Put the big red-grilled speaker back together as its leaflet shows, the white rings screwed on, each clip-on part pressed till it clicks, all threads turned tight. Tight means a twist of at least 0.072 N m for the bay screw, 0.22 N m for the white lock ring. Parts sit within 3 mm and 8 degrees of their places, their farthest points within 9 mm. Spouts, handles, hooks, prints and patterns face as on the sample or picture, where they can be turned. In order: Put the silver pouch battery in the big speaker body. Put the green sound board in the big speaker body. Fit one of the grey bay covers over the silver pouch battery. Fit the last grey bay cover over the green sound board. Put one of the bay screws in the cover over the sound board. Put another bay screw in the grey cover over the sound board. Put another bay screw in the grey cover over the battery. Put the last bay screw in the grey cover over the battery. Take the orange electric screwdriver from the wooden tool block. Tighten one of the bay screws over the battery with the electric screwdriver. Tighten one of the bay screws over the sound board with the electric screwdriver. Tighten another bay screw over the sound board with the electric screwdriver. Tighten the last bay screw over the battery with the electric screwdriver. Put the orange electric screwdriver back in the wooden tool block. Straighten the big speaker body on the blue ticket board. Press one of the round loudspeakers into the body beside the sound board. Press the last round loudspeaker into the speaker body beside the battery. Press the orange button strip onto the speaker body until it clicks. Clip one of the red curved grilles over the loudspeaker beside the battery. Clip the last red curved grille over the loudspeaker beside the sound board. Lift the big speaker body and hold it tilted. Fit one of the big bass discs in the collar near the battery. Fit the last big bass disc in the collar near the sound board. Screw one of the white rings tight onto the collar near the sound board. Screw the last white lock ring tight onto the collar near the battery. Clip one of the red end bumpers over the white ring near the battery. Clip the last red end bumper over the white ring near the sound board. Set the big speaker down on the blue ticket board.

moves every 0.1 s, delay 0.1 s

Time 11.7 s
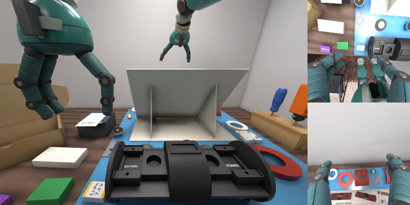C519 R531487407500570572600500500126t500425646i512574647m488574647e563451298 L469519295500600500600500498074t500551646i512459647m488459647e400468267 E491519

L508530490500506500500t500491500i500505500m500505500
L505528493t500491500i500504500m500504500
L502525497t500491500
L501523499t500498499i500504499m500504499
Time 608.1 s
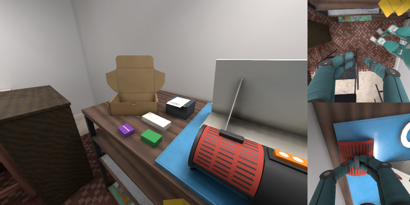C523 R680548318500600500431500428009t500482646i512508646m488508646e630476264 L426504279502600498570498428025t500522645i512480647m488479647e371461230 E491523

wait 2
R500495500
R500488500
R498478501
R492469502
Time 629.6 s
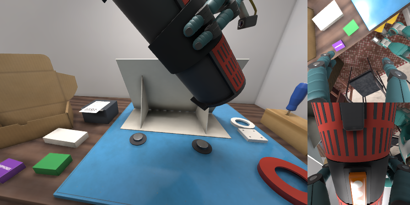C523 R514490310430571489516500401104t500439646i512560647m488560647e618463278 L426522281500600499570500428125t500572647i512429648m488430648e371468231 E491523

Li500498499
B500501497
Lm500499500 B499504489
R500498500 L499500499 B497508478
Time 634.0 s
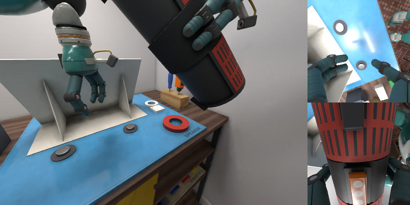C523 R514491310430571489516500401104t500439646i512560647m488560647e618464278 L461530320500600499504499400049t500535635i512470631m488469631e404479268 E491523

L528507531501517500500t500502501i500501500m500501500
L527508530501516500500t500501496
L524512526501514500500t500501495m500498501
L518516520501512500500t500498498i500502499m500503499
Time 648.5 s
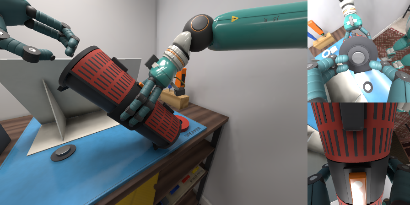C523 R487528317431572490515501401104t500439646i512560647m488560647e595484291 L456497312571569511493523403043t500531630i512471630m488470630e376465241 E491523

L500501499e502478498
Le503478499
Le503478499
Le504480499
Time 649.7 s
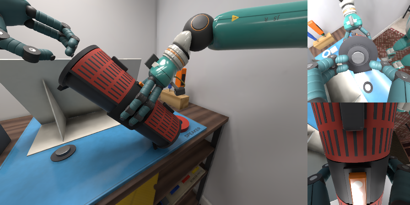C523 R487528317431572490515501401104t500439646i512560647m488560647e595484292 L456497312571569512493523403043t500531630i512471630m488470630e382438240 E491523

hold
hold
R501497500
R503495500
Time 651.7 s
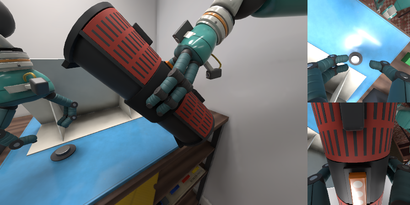C523 R501515306432573490515501401104t500439646i512560647m488560647e610474284 L436545305504600499454501411043t500531630i512471630m488470630e396441259 E491523

L490526511
L492520509500500501500
L495511507
L498504503
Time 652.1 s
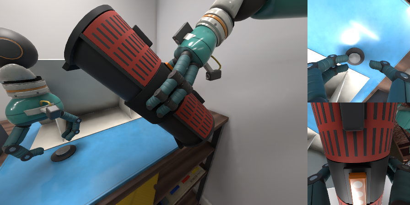C523 R501516306432573490515501401104t500439646i512560647m488560647e610475284 L433554309500600499453499412043t500531630i512471630m488470630e399448262 E491523

L500501500
hold
hold
L501501503
L501503506
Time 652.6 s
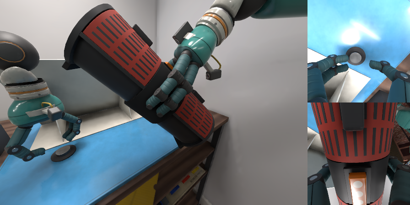C523 R501516307432573490515501401104t500439646i512560647m488560647e610475284 L433555310500600499453500412043t500531630i512471630m488470630e399449263 E491523

L501508506
L501512504
L500512502
L500512500
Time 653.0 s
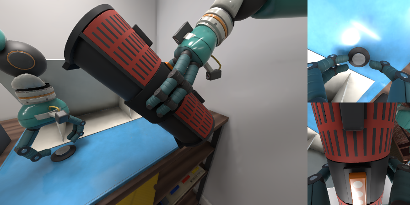C523 R501516307432573490515501401104t500439646i512560647m488560647e610475284 L433559312500600499453499412043t500531630i512471630m488470630e400452265 E491523

L500510500
L500508500e503503503
Le503500502
hold
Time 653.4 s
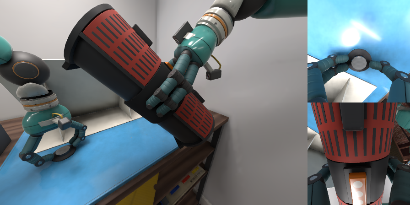C523 R501516306432573490515501401104t500439646i512560647m488560647e610475284 L433563312500600499453500412043t500531630i512471630m488470630e401454266 E491523

hold
hold
hold
L500501500
hold
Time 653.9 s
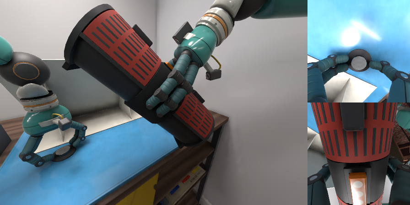C523 R501516307432573490515501401104t500439646i512560647m488560647e610475284 L433563312500600499453500412043t500531630i512471630m488470630e401454266 E491523

L500501499
hold
hold
L500500500
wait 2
Lt500495500i500504501m500504501
Lt500494500
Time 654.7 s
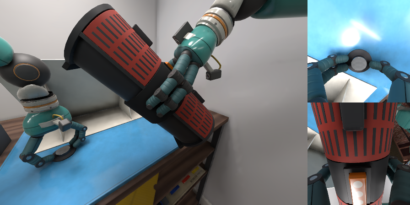C523 R501516307432573490515501401104t500439646i512560647m488560647e610475284 L433563312500600499453500412043t500531630i512471630m488470630e401455266 E491523

Li500505500m500505500
Lt500497500i500505500m500505500
Lt500498500i500505500m500505500
Lt500498500i500505500m500505500
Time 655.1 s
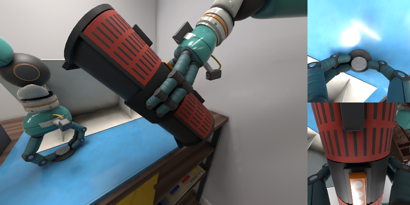C523 R501516307432573490515501401104t500439646i512560647m488560647e610475284 L433563312500600499453500412032t500525630i512477631m488476631e401455266 E491523

L500501500t500503500i500505500m500505500
Li500505500m500505500
Li500500499m500505500
Lt500498499i500501499m500500499
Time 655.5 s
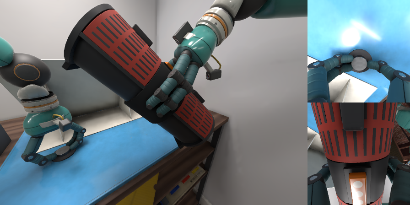C523 R501516307432573490515501401104t500439646i512560647m488560647e610475284 L433563312500600500453500412029t500527630i512482631m488481631e402455266 E491523

Lt500495499i500502499m500501499
Lt500494498i500503499m500502498
Lt500496499m500503499
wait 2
R500498501504496501500 Li500503499
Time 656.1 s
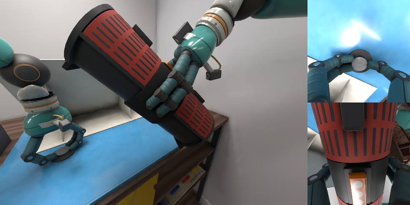C523 R501516306432573490515501401104t500439646i512560647m488560647e610475284 L433563312500600499453500412027t500525629i512482630m488481630e401455266 E491523

R500498502509491502500
R499499502515484503500 Lt500496499
R498500503520478504500
R497500504523475504500
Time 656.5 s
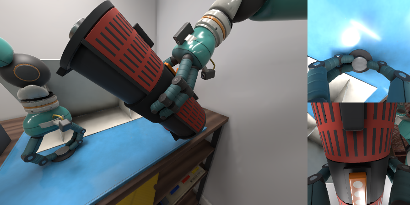C523 R501516308432572490537522410104t500439646i512560647m488560647e609477284 L433563312500600499453500412027t500525629i512482630m488481630e401455266 E491523

R497499505525473505500
R497499505526473505500
R498500505526473505500 L500500499
R497500505526473505500e496506502 L498498496
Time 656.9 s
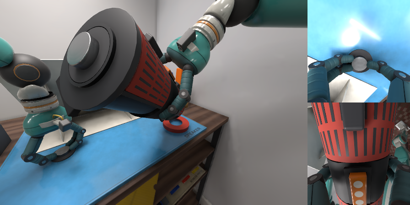C523 R499517310431572490565555447104t500439646i512560647m488560647e607481285 L433563312500600499453500412027t500525629i512482630m488481630e401455266 E491523

R498500504526473505500e496505502 L496494492
R498500504526473505500e496506502 L493489486
R497499504526473505500e495507502 L490485481
R497499505526473505500e494507502 L490481479500500499500
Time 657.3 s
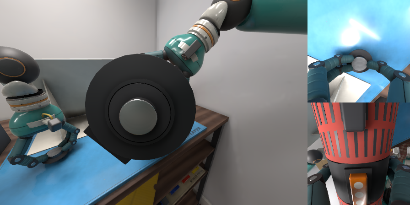C523 R498518312430571489571570502104t500439646i512560647m488560647e605484286 L430559306500600500453500412027t500525629i512482630m488481630e397450262 E491523

R497500505526473505500t500536499i500467500m500468500e495507501 L493476482500499496500
R498500504526473505500e495507501 L502467491501497491500
R498500504526473505500e495507501 L511458500501496487500
R497500505526473505500e494506502 L516452505501495485500
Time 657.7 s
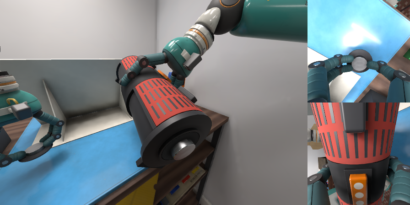C523 R496519314430570489554563556104t500439646i512560647m488560647e603488286 L431545302513599501457507410027t500525629i512482630m488481630e389443251 E491523

R497501505527473505500e494506502 L518451507501494483500
R496502504527473505500e494507501 L518451507501494482500
R495501504527473505500e493506502 L517451507501495482500
R495502504526473505500e493506502 L518451507500495483500
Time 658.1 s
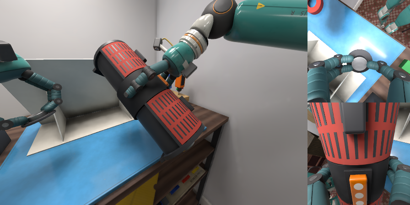C523 R494520316429570489519534592104t500439646i512560647m488560647e600492287 L440523305538592505468519407027t500525629i512482630m488481630e383440242 E491523

R493505503525475505500e492508502 L518453507499495483500i500504498
R489508503522479504500e489508502 L519453508500495482500
R485511500516485503500e487509503 L520458508500496483500
R486511499508492501500e489507502 L521471508499496485500
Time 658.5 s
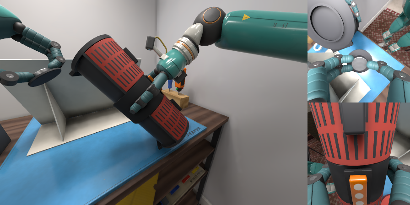C523 R489525317429569489486502599104t500439646i512560647m488560647e595496288 L449502308560579509480525405027t500525629i512482630m488481630e381439238 E491523

R491509498e492505502 L523485508499497487500e499513506
R496502499e497501501 L519492507500498491500e498515507
Re500499501 L511499504500499495500e499511505
R500497500501500500500 L506499502e500505503
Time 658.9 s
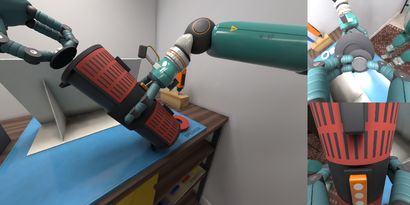C523 R487528317429569488484501599104t500439646i512560647m488560647e593498288 L457498311570570510487526404027t500525629i512482630m488481630e380443241 E491523

L502499500
hold
hold
L502500502
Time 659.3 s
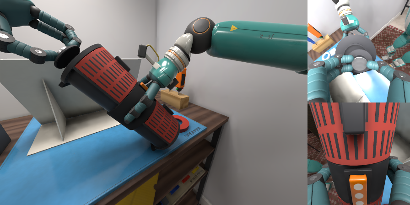C523 R486528317429569489484500599104t500439646i512560647m488560647e593497288 L457498312571570510487527404027t500525629i512482630m488481630e380444241 E491523

L505500504500500501500
L507502505500500502500
L508503504
L507504503
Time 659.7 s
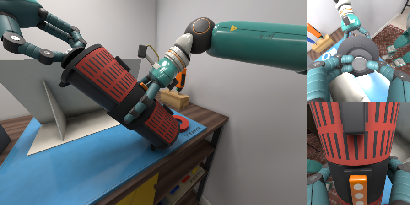C523 R486528317429569489484500599104t500439646i512560647m488560647e593498288 L460498314569571510487526404027t500525629i512482630m488481630e382444244 E491523

L505505501
L504505500500499500500
L503503500
L502502500
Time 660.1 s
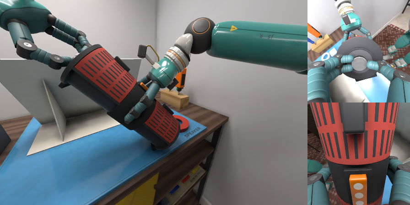C523 R487528317429569489484500599104t500439646i512560647m488560647e593498288 L462500314569571510487526404027t500525629i512482630m488481630e383444245 E491523

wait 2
R500496499 L501500499
hold
L503502499
L505505500
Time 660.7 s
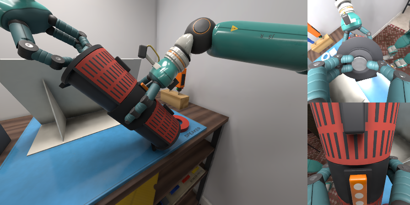C523 R487528317429569489484500599104t500439646i512560647m488560647e593498288 L462500314569571510487526404027t500525629i512482630m488481630e383444245 E491523

L506507500
L507508500t500497500i500504498m500502501
L508509500
L509510500t500496500i500503500m500503500
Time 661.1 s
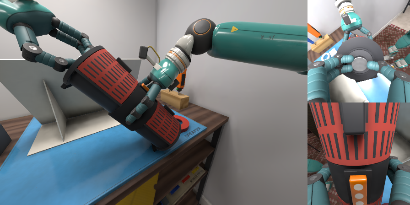C523 R487528317429570489484500599104t500439646i512560647m488560647e594498288 L463501315569571511488527404027t500525628i512482630m488481629e384445246 E491523

L510512500
L510512500
L510513500
hold
L510513500
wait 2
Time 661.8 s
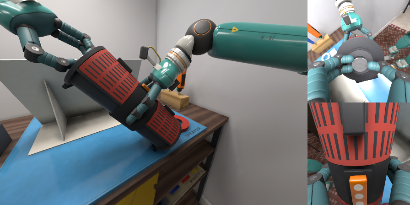C523 R488528317429570489484500599104t500439646i512560647m488560647e594498288 L464501315569571511488527404027t500526627i512482629m488481628e384445247 E491523

L502505499t500498501i500501501m500501501
L494499498t500499500i500501500m500501500
L494495498t500502499i500499500m500499500
L495493498t500503499i500497499m500497499
L494494498500500500500t500504499i500496499m500496499
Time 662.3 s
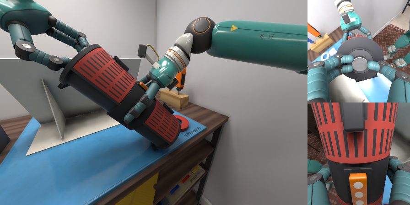C523 R486527317429569489484500599104t500439646i512560647m488560647e593497288 L462500314569571510487526404028t500527627i512482629m488481629e382445245 E491523

L494495499t500505501i500491500m500492500
L494494499t500502502i500491502m500493502
L493493499m500494502
L493493499
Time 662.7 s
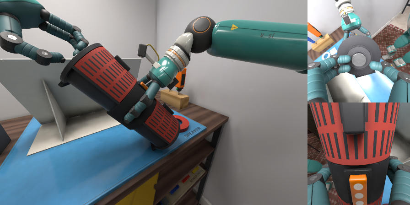C523 R487527317429569489484500599104t500439646i512560647m488560647e593497288 L459497313569571510487526404041t500532628i512473630m488473629e381444243 E491523

L494494499t500500501m500498501
L496496499t500500501i500499500
hold
hold
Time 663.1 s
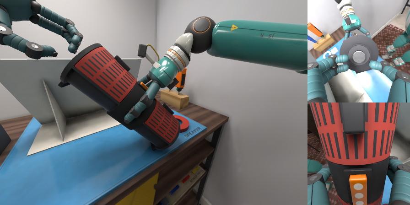C523 R487527317429569489484500599104t500439646i512560647m488560647e593497288 L457495313569571510487526404043t500531629i512471631m488471631e381444242 E491523

hold
hold
hold
L501501499
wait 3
R504495500 L498499502499500504500
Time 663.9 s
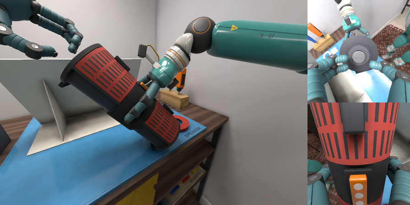C523 R487527317429569489484500599104t500439646i512560647m488560647e593497288 L457495313569571510487526404043t500531629i512470631m488471631e381444242 E491523

R508491501 L494497504499500508500
R513486503 L490493508498501515500e515481510
R517481501 L485490513496501522500e524474516
R521478494 L480486517495500529500e533470522
